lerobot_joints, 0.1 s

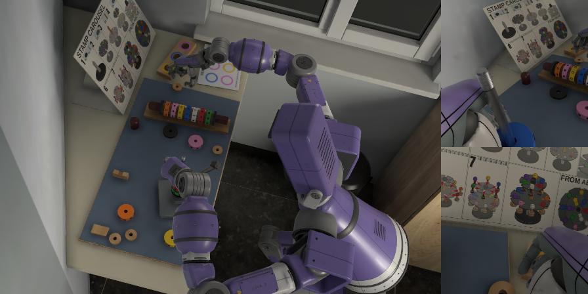R joints 123 74 -86 78 89 -48 32, 630 -453 32, 12 32 -94, 94 -35 0, 27, tips 16 18 106, 16 76 108, 6 44 74, -10 40 66. L joints 138 41 -77 112 89 -66 54, 508 -3 173, -16 -30 -94, -89 46 0, 31, tips 15 -15 110, 15 -78 110, 7 -44 63, -10 -42 56. Torso joints 242. Base. Camera 390 740 1539, 2 -54 -84, -97 -21 12
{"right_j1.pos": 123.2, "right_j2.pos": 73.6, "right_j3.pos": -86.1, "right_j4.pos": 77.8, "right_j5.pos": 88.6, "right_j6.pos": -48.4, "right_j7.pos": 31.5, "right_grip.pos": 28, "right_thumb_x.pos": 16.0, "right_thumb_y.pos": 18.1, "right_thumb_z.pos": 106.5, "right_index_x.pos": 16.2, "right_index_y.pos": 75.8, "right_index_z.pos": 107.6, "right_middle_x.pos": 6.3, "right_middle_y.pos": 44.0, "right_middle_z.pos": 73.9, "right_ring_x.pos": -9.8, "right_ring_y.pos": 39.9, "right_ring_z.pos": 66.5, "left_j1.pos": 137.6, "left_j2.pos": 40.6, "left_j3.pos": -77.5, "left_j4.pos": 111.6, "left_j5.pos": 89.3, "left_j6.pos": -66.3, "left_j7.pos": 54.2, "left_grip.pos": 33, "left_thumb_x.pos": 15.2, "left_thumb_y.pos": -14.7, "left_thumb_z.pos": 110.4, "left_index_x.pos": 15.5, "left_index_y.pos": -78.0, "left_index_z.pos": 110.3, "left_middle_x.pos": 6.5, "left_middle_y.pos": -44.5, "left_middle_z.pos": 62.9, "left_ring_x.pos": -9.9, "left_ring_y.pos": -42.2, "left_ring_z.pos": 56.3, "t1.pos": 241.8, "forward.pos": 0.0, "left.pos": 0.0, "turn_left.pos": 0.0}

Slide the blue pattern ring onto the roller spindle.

{"right_j1.pos": 123.2, "right_j2.pos": 73.6, "right_j3.pos": -86.1, "right_j4.pos": 77.8, "right_j5.pos": 88.6, "right_j6.pos": -48.4, "right_j7.pos": 31.5, "right_grip.pos": 28, "right_thumb_x.pos": 16.7, "right_thumb_y.pos": 17.7, "right_thumb_z.pos": 106.8, "right_index_x.pos": 16.2, "right_index_y.pos": 76.2, "right_index_z.pos": 107.5, "right_middle_x.pos": 6.3, "right_middle_y.pos": 44.1, "right_middle_z.pos": 74.0, "right_ring_x.pos": -9.8, "right_ring_y.pos": 39.9, "right_ring_z.pos": 66.6, "left_j1.pos": 136.9, "left_j2.pos": 40.9, "left_j3.pos": -77.8, "left_j4.pos": 112.2, "left_j5.pos": 88.4, "left_j6.pos": -65.8, "left_j7.pos": 54.4, "left_grip.pos": 18, "left_thumb_x.pos": 15.2, "left_thumb_y.pos": -16.8, "left_thumb_z.pos": 110.4, "left_index_x.pos": 15.5, "left_index_y.pos": -76.0, "left_index_z.pos": 110.3, "left_middle_x.pos": 6.5, "left_middle_y.pos": -44.0, "left_middle_z.pos": 63.6, "left_ring_x.pos": -9.9, "left_ring_y.pos": -43.2, "left_ring_z.pos": 56.3, "t1.pos": 241.9, "forward.pos": -0.2, "left.pos": 0.2, "turn_left.pos": 0.0}
